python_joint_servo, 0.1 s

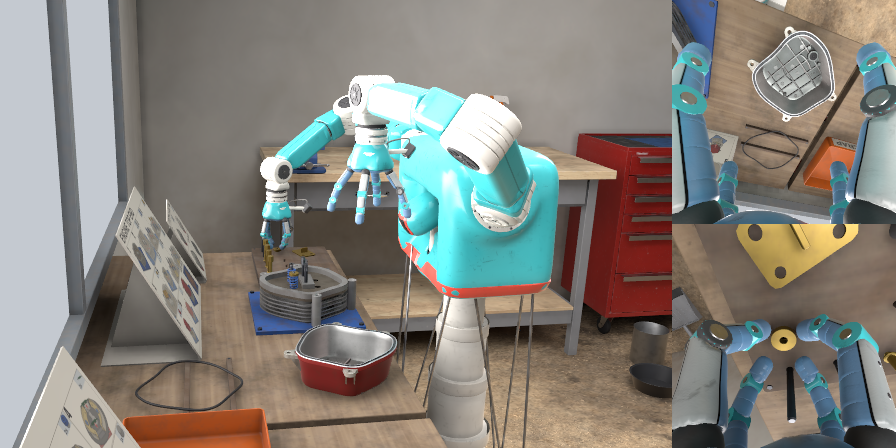R joints 84 88 -105 106 97 -60 -3, 402 -454 865, -1 0 -100, 83 55 -1, 32, tips 0 -23 123, 22 0 123, 0 22 123, -23 0 123. L joints 115 81 -76 128 -53 93 -132, 299 240 1140, -1 1 -100, -90 43 1, 126, tips 0 73 123, 73 0 123, 0 -73 123, -73 0 123. Torso joints 428. Base. Camera 601 1528 1469, -18 -95 -26, -98 17 3
right.servo_j([1.461, 1.539, -1.834, 1.851, 1.695, -1.049, -0.053])
right.gripper.move(0.032)
right.move_thumb(0.000, -0.023, 0.123)
right.move_index(0.022, 0.000, 0.123)
right.move_middle(0.000, 0.022, 0.123)
right.move_ring(-0.023, 0.000, 0.123)
left.servo_j([2.015, 1.412, -1.332, 2.243, -0.924, 1.632, -2.307])
left.gripper.move(0.126)
left.move_thumb(0.000, 0.073, 0.123)
left.move_index(0.073, 0.000, 0.123)
left.move_middle(0.000, -0.073, 0.123)
left.move_ring(-0.073, 0.000, 0.123)
torso.move(0.428)
base.move(0.000, 0.000, 0.000)

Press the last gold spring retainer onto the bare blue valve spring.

right.servo_j([1.449, 1.531, -1.836, 1.844, 1.689, -1.036, -0.052])
right.move_middle(0.000, 0.023, 0.123)
right.move_ring(-0.022, 0.000, 0.123)
